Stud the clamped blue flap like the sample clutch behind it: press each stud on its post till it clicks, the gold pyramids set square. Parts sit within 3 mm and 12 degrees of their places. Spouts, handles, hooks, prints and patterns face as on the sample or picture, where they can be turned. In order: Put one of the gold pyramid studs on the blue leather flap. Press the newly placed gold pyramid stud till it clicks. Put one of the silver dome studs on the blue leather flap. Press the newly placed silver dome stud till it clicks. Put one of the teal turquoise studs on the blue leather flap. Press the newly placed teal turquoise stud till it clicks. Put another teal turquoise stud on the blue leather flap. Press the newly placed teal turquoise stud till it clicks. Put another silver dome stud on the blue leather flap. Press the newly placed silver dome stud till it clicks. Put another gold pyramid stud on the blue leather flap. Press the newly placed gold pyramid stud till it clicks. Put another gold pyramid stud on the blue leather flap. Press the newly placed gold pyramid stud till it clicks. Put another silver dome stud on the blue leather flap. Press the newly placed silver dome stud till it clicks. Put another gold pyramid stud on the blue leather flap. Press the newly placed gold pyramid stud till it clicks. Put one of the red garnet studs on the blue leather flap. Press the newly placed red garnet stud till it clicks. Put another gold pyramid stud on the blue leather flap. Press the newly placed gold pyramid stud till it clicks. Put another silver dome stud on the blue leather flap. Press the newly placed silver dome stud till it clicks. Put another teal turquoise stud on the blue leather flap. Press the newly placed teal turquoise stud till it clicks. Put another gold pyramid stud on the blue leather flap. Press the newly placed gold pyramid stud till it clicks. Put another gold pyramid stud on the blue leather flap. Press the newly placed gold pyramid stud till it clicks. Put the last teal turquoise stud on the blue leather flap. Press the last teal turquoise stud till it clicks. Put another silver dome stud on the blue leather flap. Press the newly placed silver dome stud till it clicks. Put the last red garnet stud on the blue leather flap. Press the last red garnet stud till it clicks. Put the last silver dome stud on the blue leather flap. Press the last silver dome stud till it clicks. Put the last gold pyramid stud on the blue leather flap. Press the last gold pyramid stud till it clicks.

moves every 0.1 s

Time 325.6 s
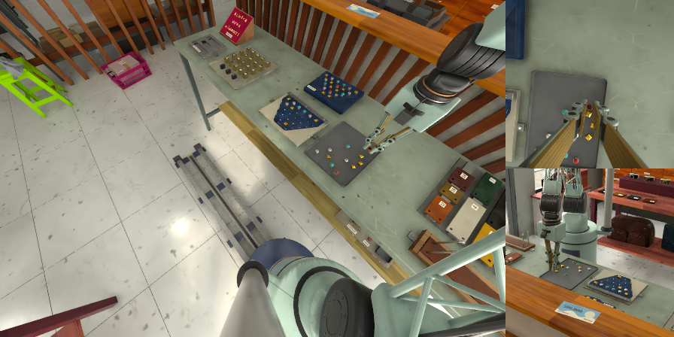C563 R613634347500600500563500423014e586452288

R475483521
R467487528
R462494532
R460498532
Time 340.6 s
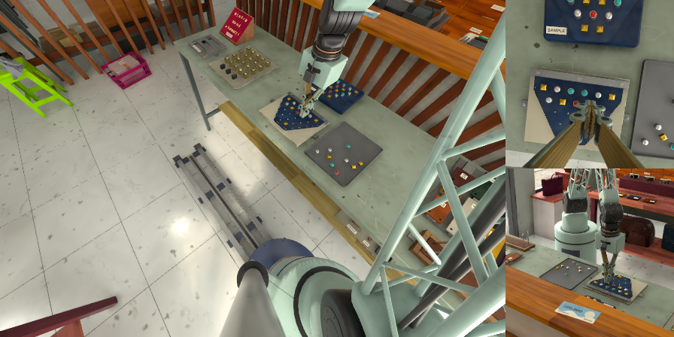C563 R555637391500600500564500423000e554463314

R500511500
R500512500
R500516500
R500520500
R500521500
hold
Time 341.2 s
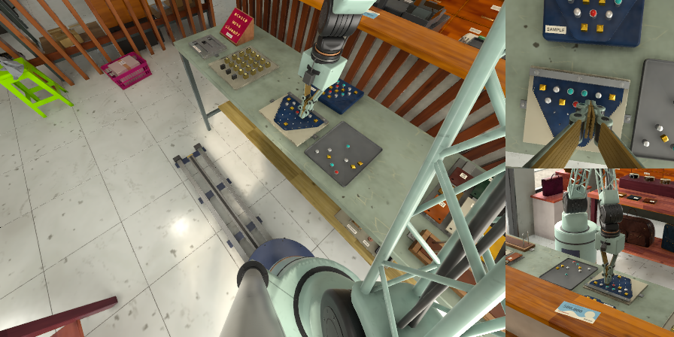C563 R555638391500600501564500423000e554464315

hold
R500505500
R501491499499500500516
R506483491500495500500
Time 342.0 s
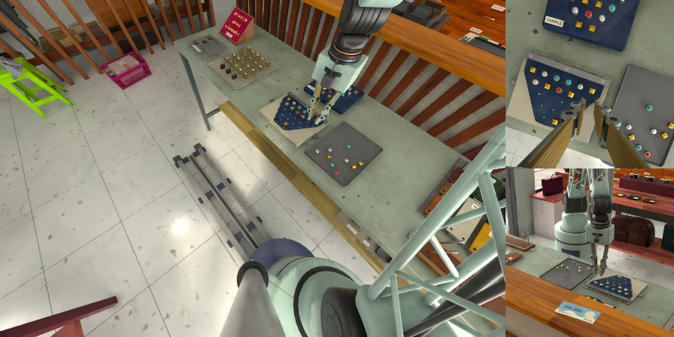C563 R565630377500600501580501440022e558456303

R530497455499482500500
R531499454498482499500
R531500454498482499500
R531501454498482499500
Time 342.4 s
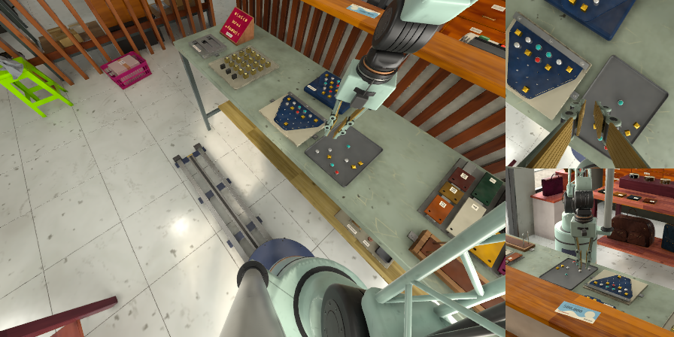C563 R579630357499600502593502464022e565450290

R530502456498483499500
R527504459498483498500
R524507464498483498500
R518510473498484498500
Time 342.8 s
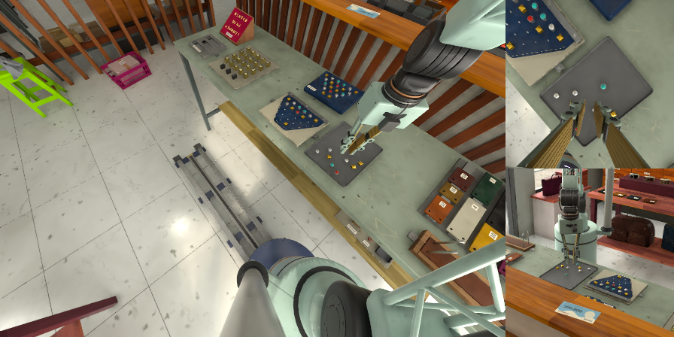C563 R590632340499600502599501490022e572446282

R513512481498487499500
R507512490498493499500
R503509498
R499505500
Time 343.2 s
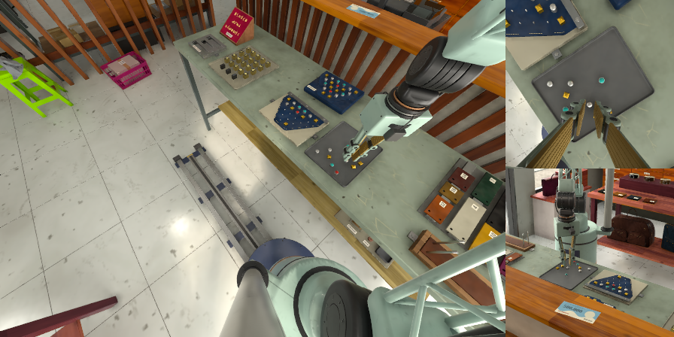C563 R593637336499600500600501499022e575448284

hold
hold
hold
R501506500
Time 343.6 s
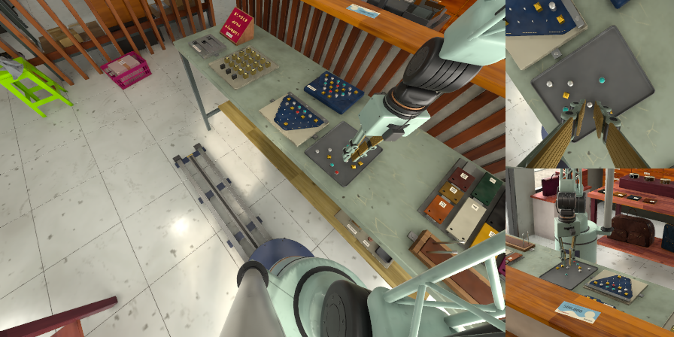C563 R593637336500600500600500499022e575448284

R500511500
R500512501
R500508500
R500505500
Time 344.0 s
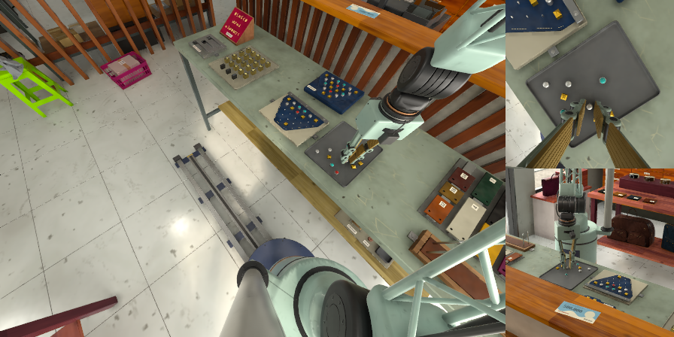C563 R593641336500600500600500499022e576450289

R500503500
hold
R500501500
R500500500500500500478
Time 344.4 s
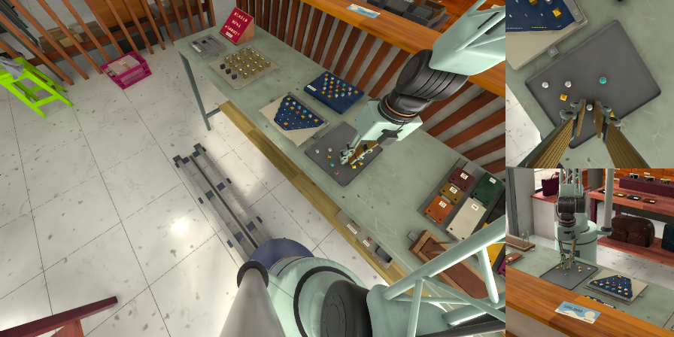C563 R593642336500600500600500499022e577451290

R500500500
hold
hold
hold
hold
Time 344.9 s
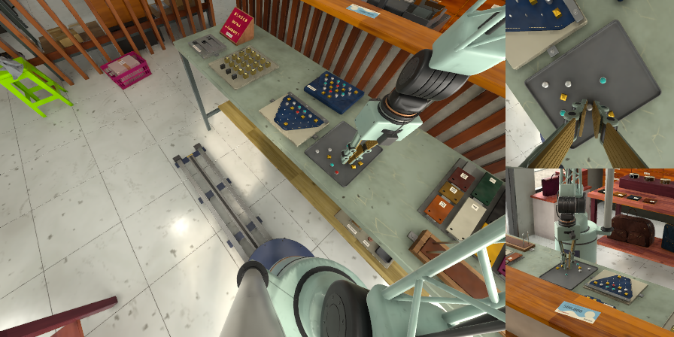C563 R593642336500600500600500499014e576451290

R500490500
R499481501
R495476507500505500500
R490479516500511500500
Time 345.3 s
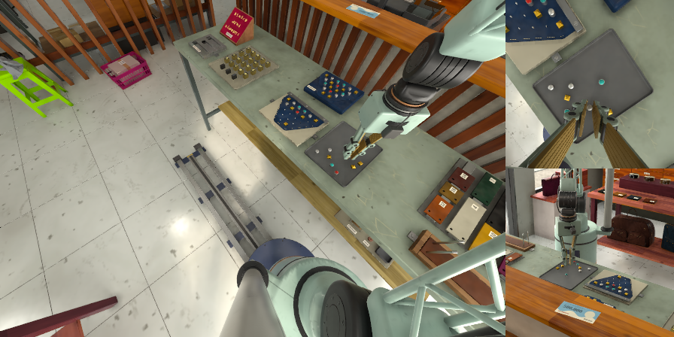C563 R591634338500600500600500493014e574447283

R483483526499515500500
R478488534500516500500
R475494539500517501500
R474497540501518501500
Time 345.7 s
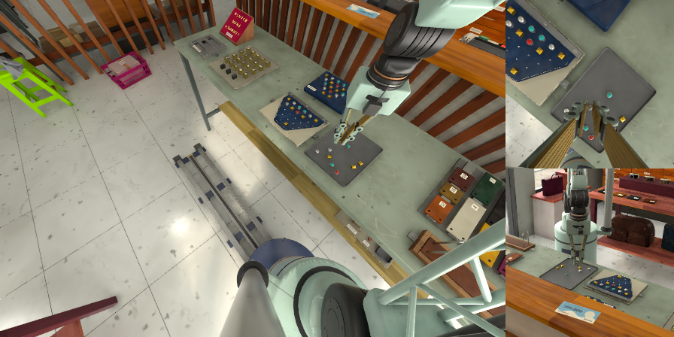C563 R582629353502600498595498468014e567448287

R474500541502518501500
R474501541502517501500
R474502541502517502500
R474503541502518502500
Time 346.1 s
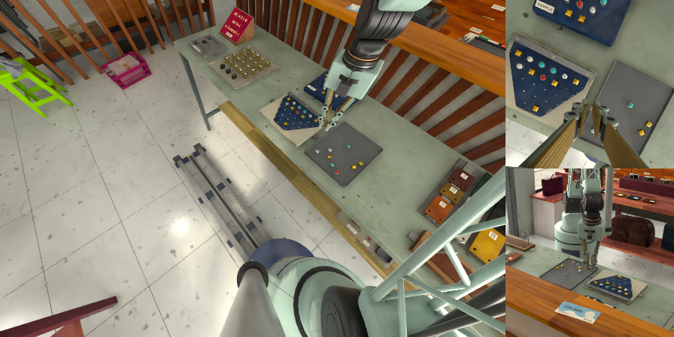C563 R570629370501600498583498444014e562453297

R476505537502518501500
R479507532502517501500
R484509524502515501500
R489511518502513501500
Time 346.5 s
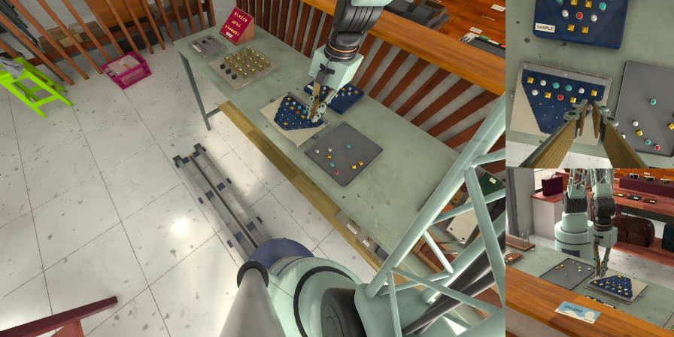C563 R562633383501600499567498425014e557458306

R494512509502508501500
R499510503
R500506500
hold
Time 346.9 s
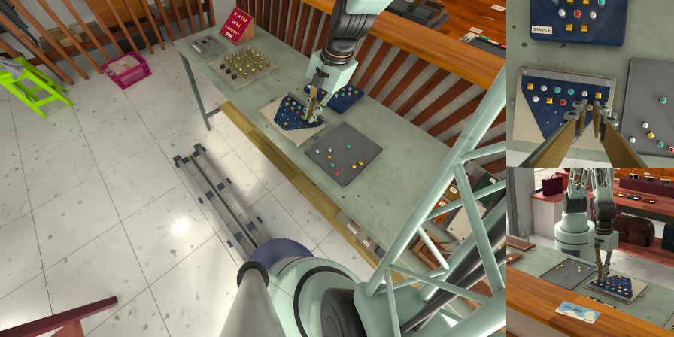C563 R561636384500600500563500422014e557460310

R500500499
hold
hold
hold
R500503500
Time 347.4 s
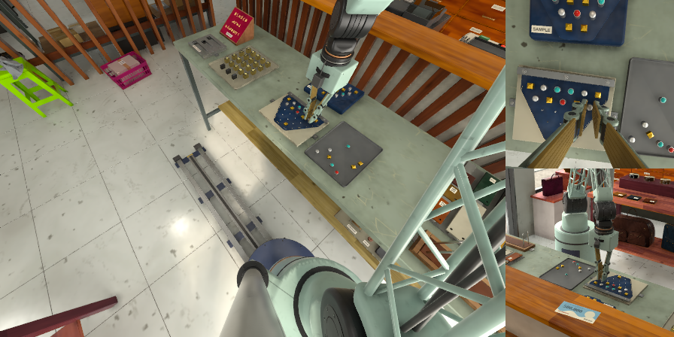C563 R561636384500600500563500422014e557460310

R500506500
R500506500
R500505500
R500505500
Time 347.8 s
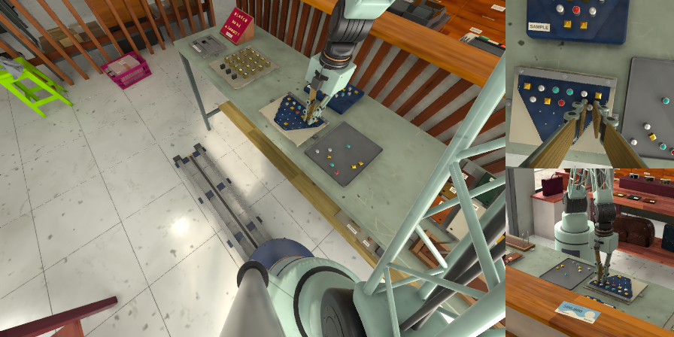C563 R561639384500600500563500422014e557461311

R500505500
R500503500
hold
hold
R500502500500500500510
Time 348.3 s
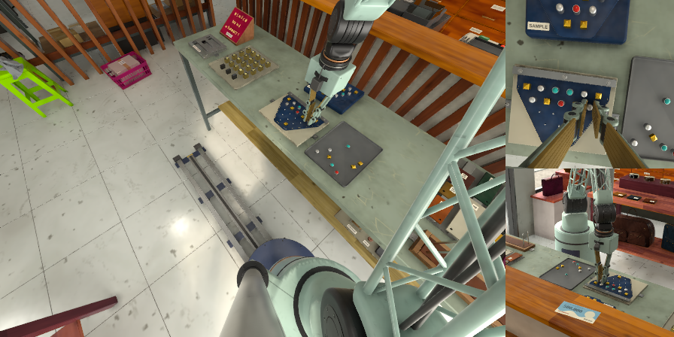C563 R561639384500600500563500423014e557462312

R500502500500500500507
hold
hold
R500499500
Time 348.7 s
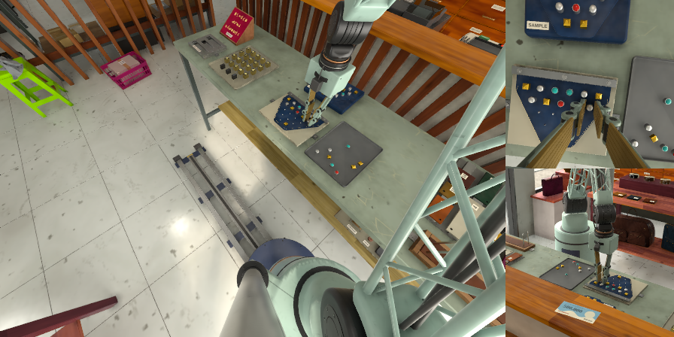C563 R561640384500600500563500423021e557462312

R500494500
R500489500
R500490500
hold
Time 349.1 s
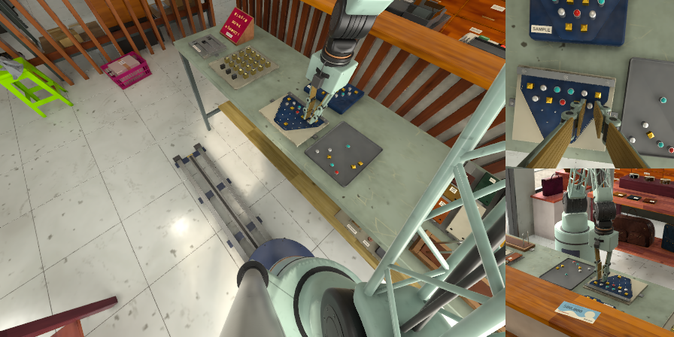C563 R561636384500600500563500423021e557460310

hold
R500500500500500500479
hold
hold
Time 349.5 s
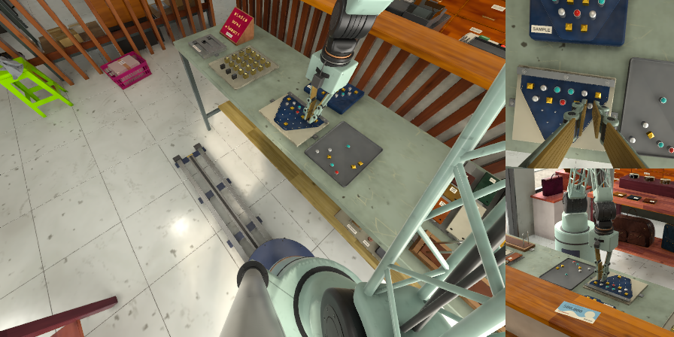C563 R561636384500600500563500423008e557460310

hold
hold
hold
R500501500
R500504500
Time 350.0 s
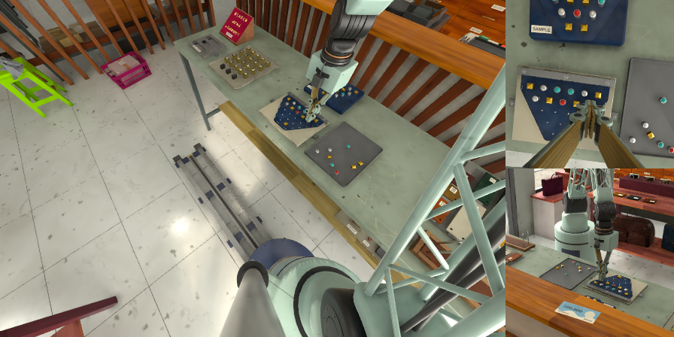C563 R561636384500600500563500423000e557460310

R500508500
R500510500
R500512500
R500516500
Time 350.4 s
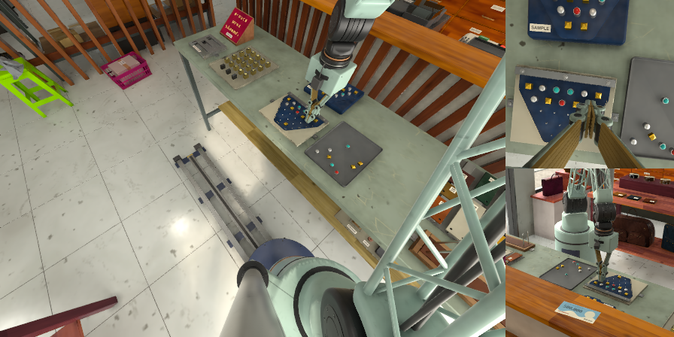C563 R561638385500600500563500423000e557461312

R500520500
R500521500
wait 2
R500505500
R501491499500500500516
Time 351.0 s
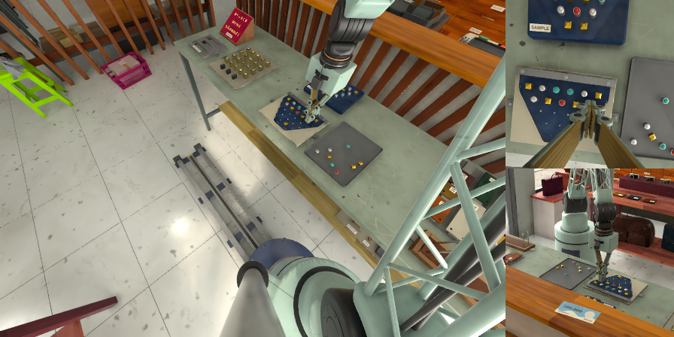C563 R561638384500600500563500423000e557461311

R507483493500500500500
R515481487
R524487480
R531491473
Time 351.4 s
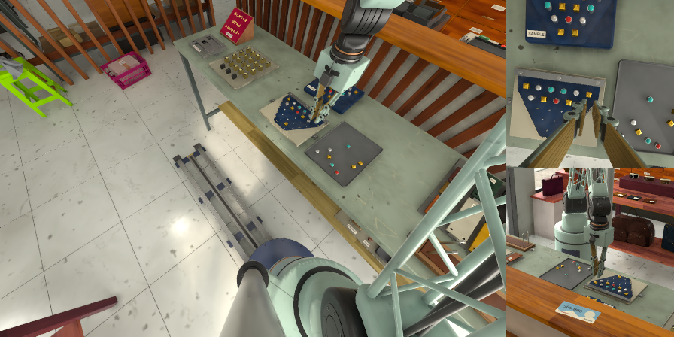C563 R567631379500600500563500423022e560456303

R536495470
R538498468
R538501468
R537502468
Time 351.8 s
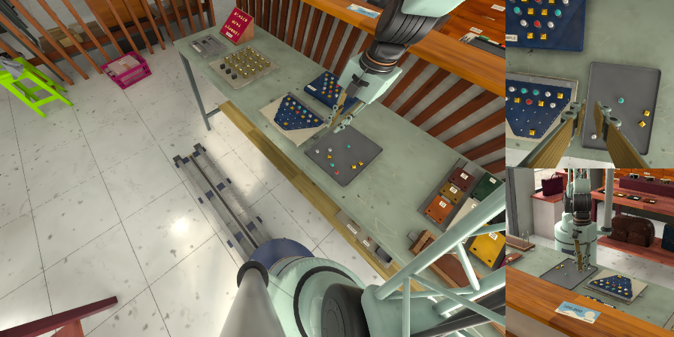C563 R583630366499600501563502423022e569452295

R534505471
R530507475
R523510481
R516511487
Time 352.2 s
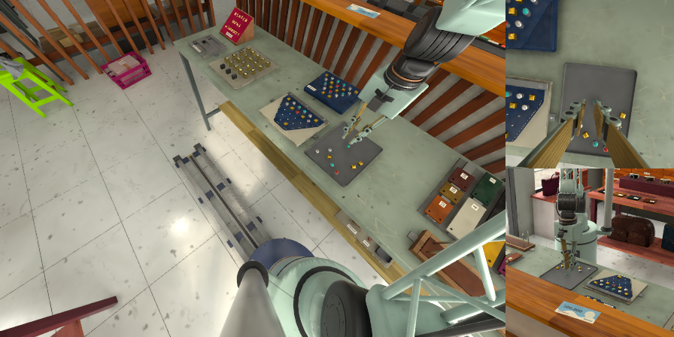C563 R596633355499600501563502422022e576451291

R508511493
R503509497
R500506500
hold
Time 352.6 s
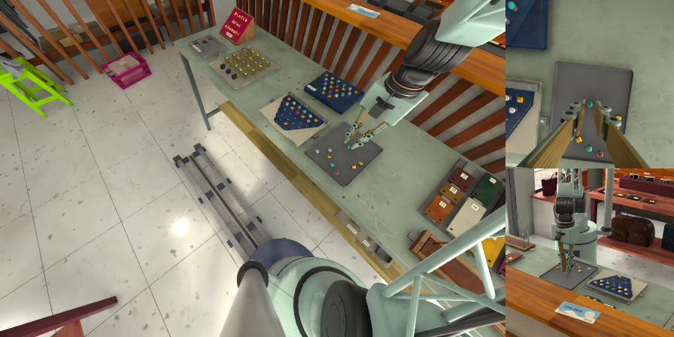C563 R598637353500600500563500422022e578453293

hold
hold
R500506500
R500511500
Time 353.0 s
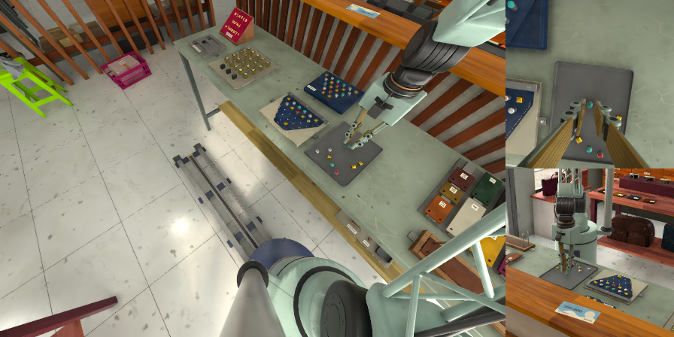C563 R598637353500600500563500423022e578453294

R500512500
R500508500
R500505500
R500503500
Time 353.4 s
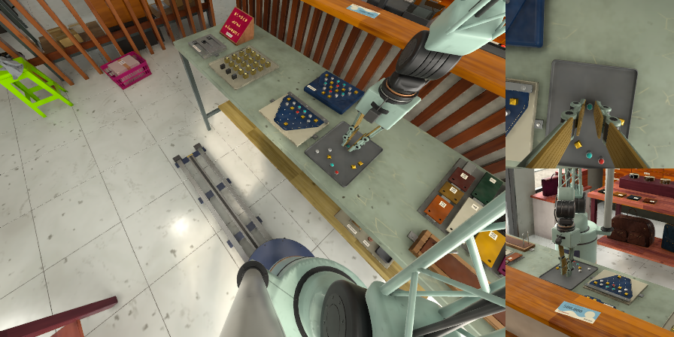C563 R598642353500600500563500423022e579455297

hold
R500501500
R500500500500500500478
hold
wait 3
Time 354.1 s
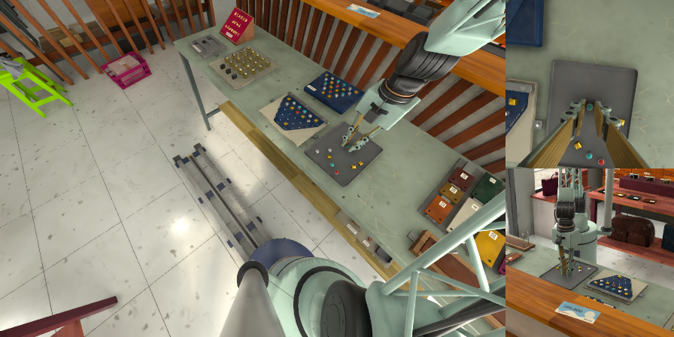C563 R598642353500600500563500423022e579455297

hold
hold
hold
hold
hold
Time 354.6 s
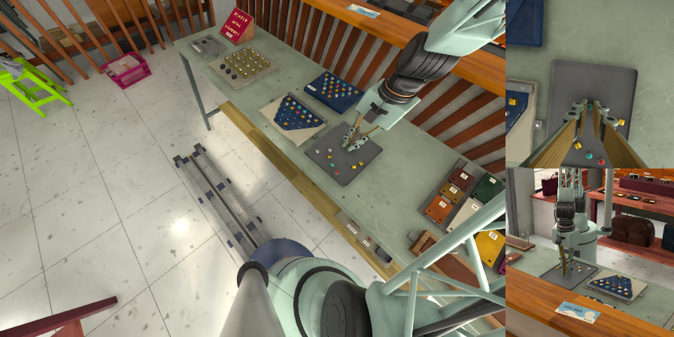C563 R598642353500600500563500423014e579455298

R500491500
R499481501
R492476506
R483478515
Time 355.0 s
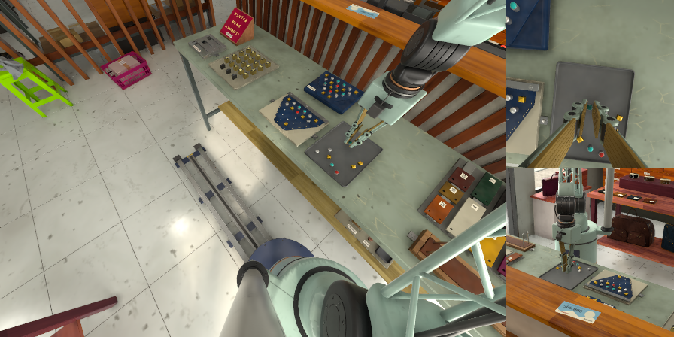C563 R597635354500600501563500422014e576452293

R472483523
R464488530
R459494534
R457497535
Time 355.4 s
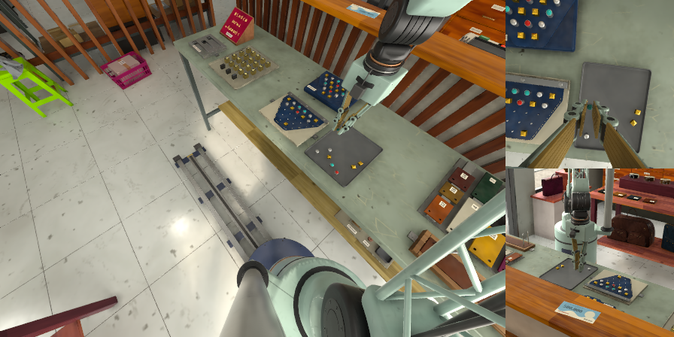C563 R582629366502600499563498422014e567452295

R456500536
R456501536
R456501536
R456501536
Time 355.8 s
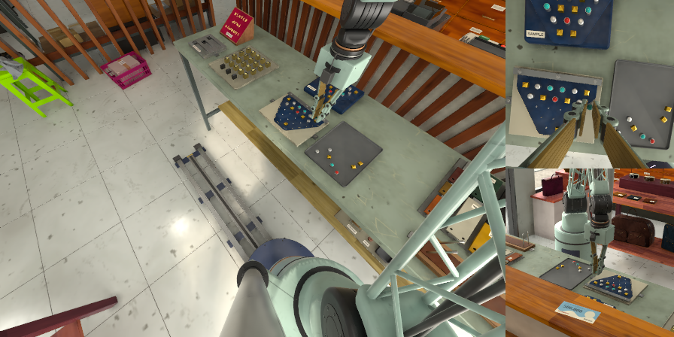C563 R566629379502600499563498423014e557457304

R456502536
R457504535
R460505533
R465507528
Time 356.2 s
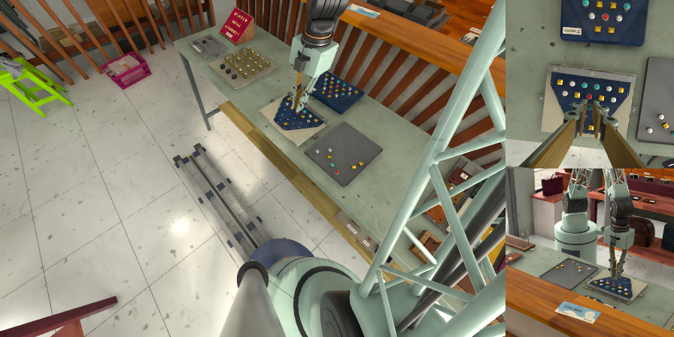C563 R545630396502600498563498422014e547463313

R474509522
R482511515
R491511508
R497511503
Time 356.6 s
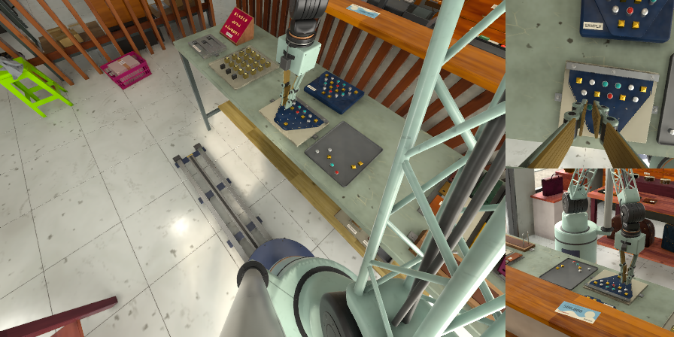C563 R536634403501600499563499423014e543467319

R501507500
hold
hold
hold
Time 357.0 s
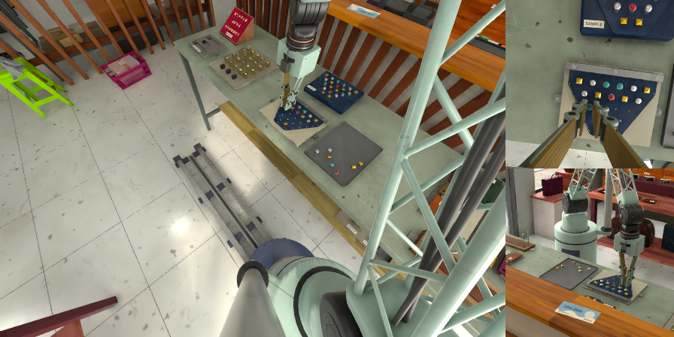C563 R536636403500600500563500423014e543468320

R499502500
R499505499
R499506499
R500506500
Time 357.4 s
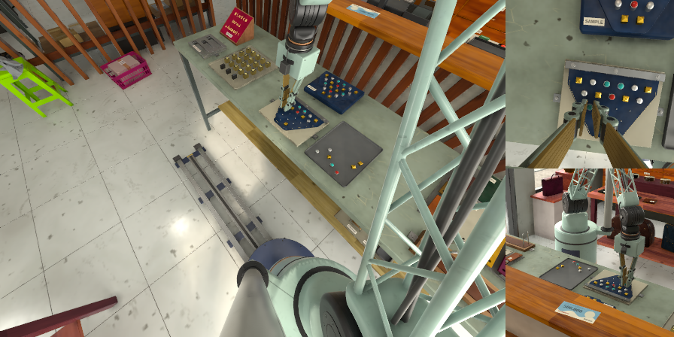C563 R536637403500600500563500423014e543468321

R500505500
R500505500
R500503500
hold
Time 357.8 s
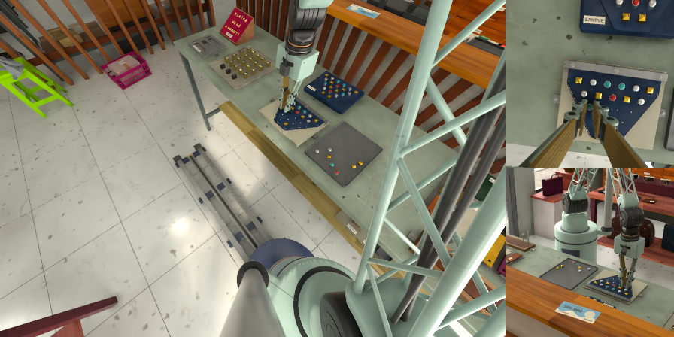C563 R536639403500600500563500423014e543469322

hold
R500502500500500500510
R500502500500500500507
hold
hold
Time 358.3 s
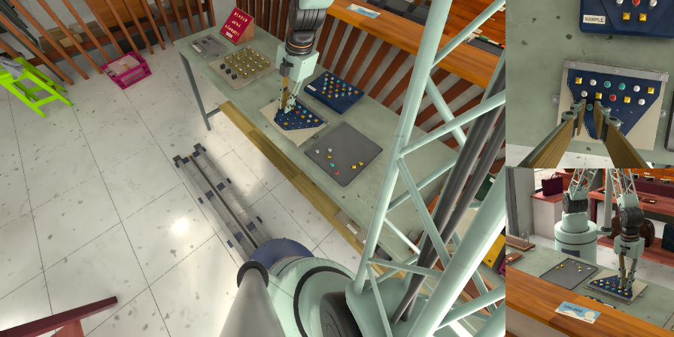C563 R536640403500600500563500423021e543469322

R500498500
R500491500
R500490500
R500494500
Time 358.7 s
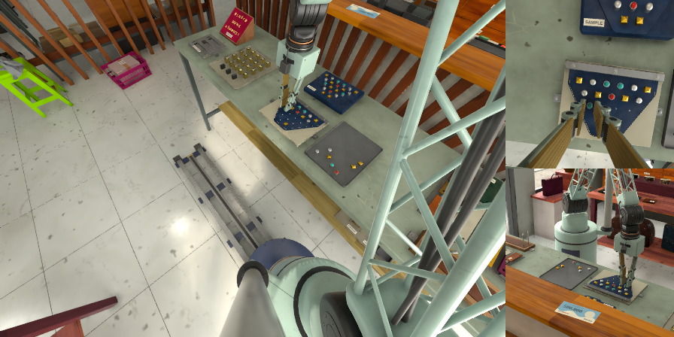C563 R536637403500600500563500423021e543468320

hold
R500499500500500500479
hold
R500500500
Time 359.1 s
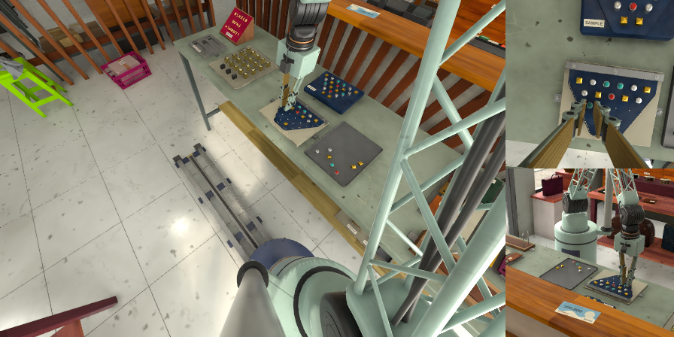C563 R536636403500600500563500423014e543468320

hold
hold
hold
R500501500
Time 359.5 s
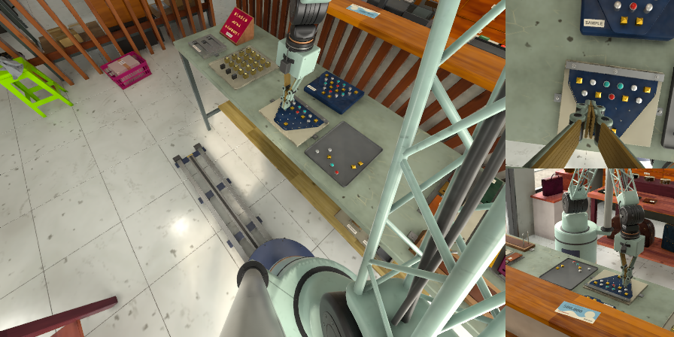C563 R536636403500600500563500423000e543468320

R500504500
R500508500
R500510500
R500514500
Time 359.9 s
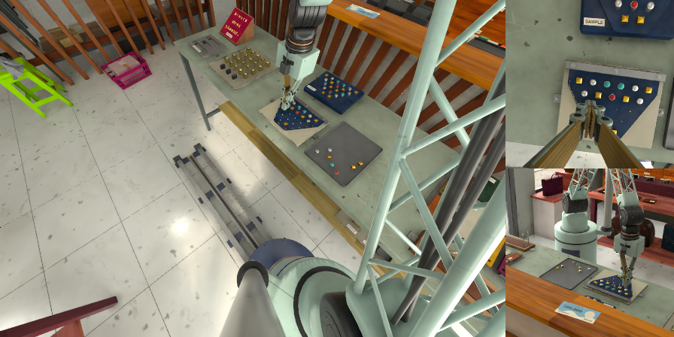C563 R536638403500600500563500423000e543469321

R500518500
R500521500
R500522500
hold
hold
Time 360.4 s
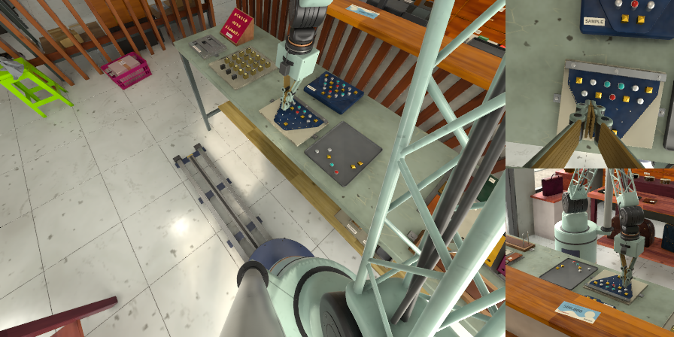C563 R536638403500600501563500423000e543469322

R500506500
R501492499499499500516
R505484491500496500500
R511481482500493500500
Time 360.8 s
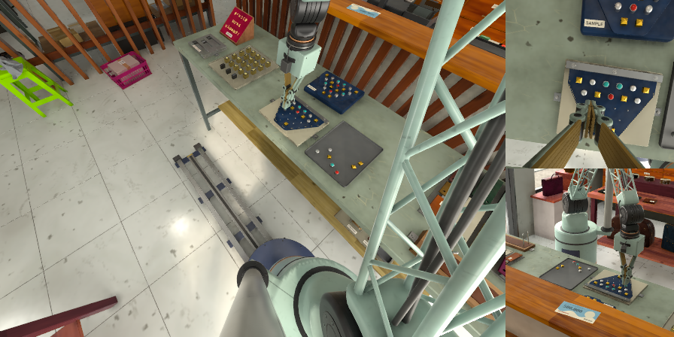C563 R537634401500600500565500424002e544466318

R518486472500490500500
R524491464500489500500
R527494458499488500500
R527497456499488500500
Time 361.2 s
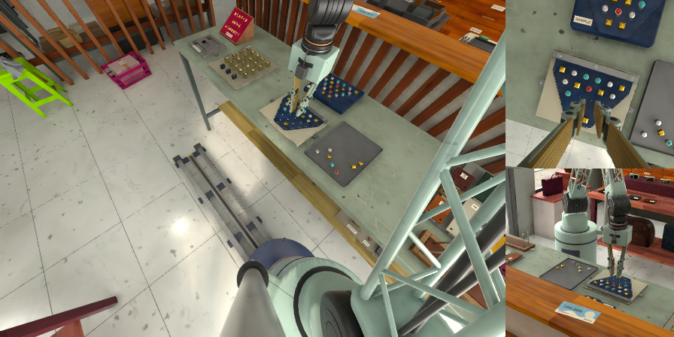C563 R546630387500600501577501436022e549458307

R528500456499488499500
R529500456498488499500
R528500456498488499500
R528500456498488499500
